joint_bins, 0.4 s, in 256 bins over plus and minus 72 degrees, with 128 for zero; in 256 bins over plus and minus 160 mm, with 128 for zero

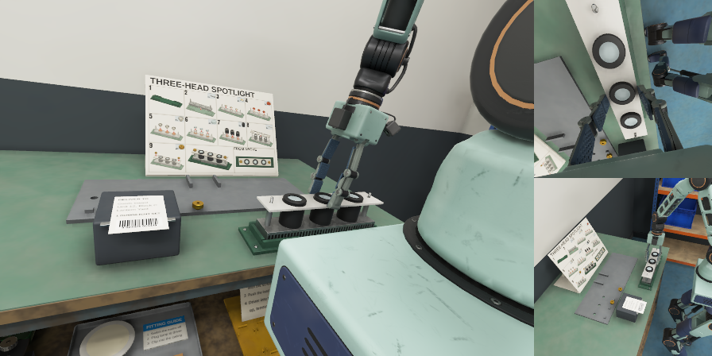R joints 10 22 -17 128 27 39 41, 362 -103 102, 0 21 -98, -100 1 1, 59. Torso joints 363. Base. Camera -36 254 291, 83 -45 -33, -42 -90 15

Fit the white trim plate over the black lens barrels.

128 128 128 128 128 128 128 137 128 128 128 128
